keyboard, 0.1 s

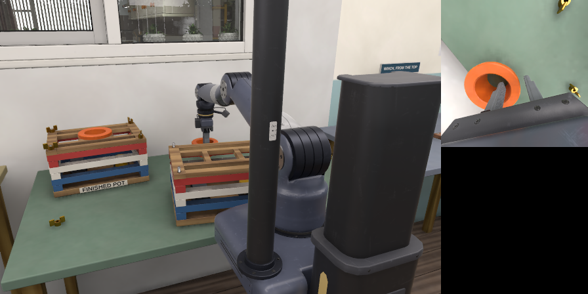R -61 483 1357, 0 100 0, 15 0 -99, 42. Base. Camera 549, 0 34 94, 100 0 0

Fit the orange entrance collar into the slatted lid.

-
